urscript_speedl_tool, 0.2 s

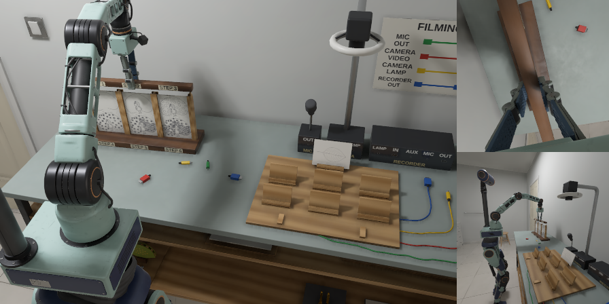R -379 759 1422, 1 100 0, -22 0 -98, 25. Base. Camera 1021, -3 61 79, 100 5 0

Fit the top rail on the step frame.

speedl(in_tool([0.000, -0.036, 0.023, 0.00, 0.00, 0.00]), a=5)
rq_move(252)
set_base([0.000, 0.000, 0.00])
